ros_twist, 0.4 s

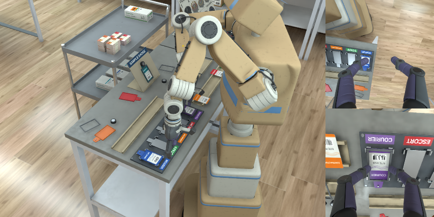R 268 -130 40, 0 0 -100, 41 91 0, 41, tips 0 -29 146, 0 28 146. L 324 333 225, 0 0 -100, 22 98 0, 53, tips 0 35 146, 0 -35 147. Base. Camera 292 1203 1204, 6 -75 -66, -100 -7 0

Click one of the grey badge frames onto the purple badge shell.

right_twist: {linear: {x: 0.001, y: 0.000, z: -0.008}, angular: {x: 0.00, y: 0.00, z: 0.00}}
right_gripper: {position: 0.026}
right_thumb: {thumb_x: 0.000, thumb_y: -0.038, thumb_z: 0.009}
right_index: {index_x: 0.000, index_y: 0.049, index_z: 0.016}
left_twist: {linear: {x: 0.000, y: 0.000, z: 0.000}, angular: {x: 0.00, y: 0.00, z: 0.00}}
left_gripper: {position: 0.053}
left_thumb: {thumb_x: 0.000, thumb_y: 0.000, thumb_z: 0.000}
left_index: {index_x: 0.000, index_y: 0.000, index_z: 0.000}
cmd_vel: {linear: {x: 0.000, y: 0.000}, angular: {z: 0.000}}
